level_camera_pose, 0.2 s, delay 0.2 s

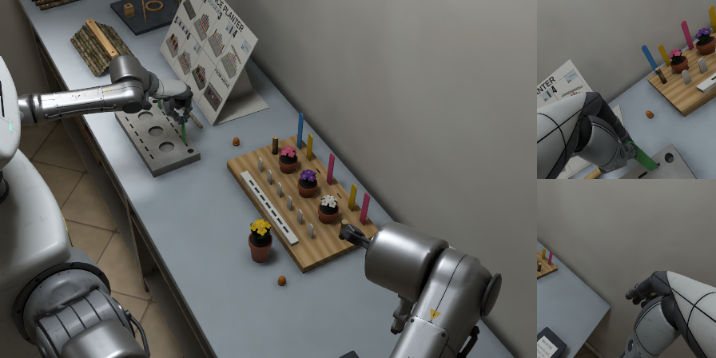R 244 812 521, 0 100 0, 79 0 61, 104, tips 9 -10 133, 25 112 135, 7 113 135, -11 113 131. L -208 1204 1340, 9 99 6, -86 11 -50, 0, tips 18 -44 133, 18 -56 135, 7 -48 68, -11 -46 60. Base. Camera 1327, 2 73 68, 100 -2 0
R561703380500600500579500561104t500500500i500500500m500500500r500500500 L448801585509599506414511450000t500500500i500500500m500500500r500500500 B500500500

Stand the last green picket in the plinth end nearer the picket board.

L448802585512599507416514448000t504461478i510543471r500501501
